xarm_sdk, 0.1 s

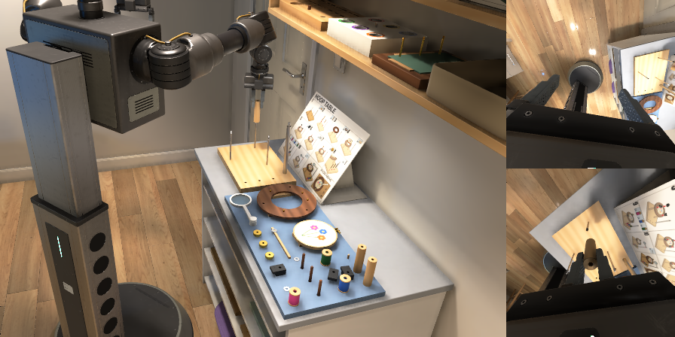R 655 -176 236, 0 0 -100, 51 -86 0, 22. L 420 222 498, 0 0 -100, 42 -91 0, 110. Base. Camera -809 -1057 930, 74 45 -50, 54 -84 5
right.set_servo_cartesian([655.2, -176.0, 236.1, -179.8, 0.1, 30.8])
right.set_gripper_position(167)
left.set_servo_cartesian([420.5, 221.9, 498.4, 180.0, 0.0, 25.0])
left.set_gripper_position(850)
base.move(0.0, 0.0, 0.0)

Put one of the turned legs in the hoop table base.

right.set_servo_cartesian([675.9, -161.1, 236.9, -180.1, 0.1, 31.0])
right.set_gripper_position(0)
left.set_servo_cartesian([420.1, 221.9, 498.5, 180.0, 0.0, 25.0])
